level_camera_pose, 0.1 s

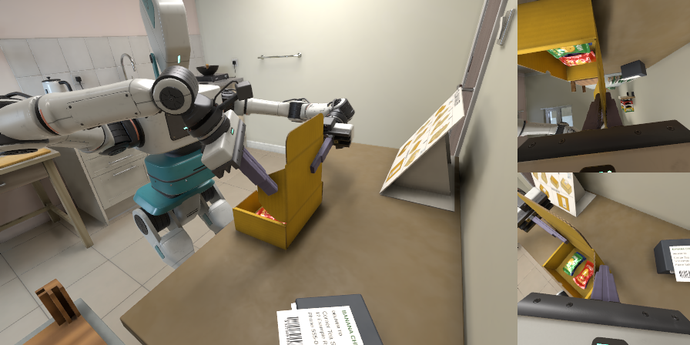R 4 268 453, 53 83 19, -6 26 -96, 0. L 112 289 585, -52 33 -79, 83 0 -55, 10. Camera 451, -3 45 89, 100 7 0
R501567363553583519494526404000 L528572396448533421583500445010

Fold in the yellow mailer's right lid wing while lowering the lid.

R501566366551585514473531409001 L528573396449534421584500446000
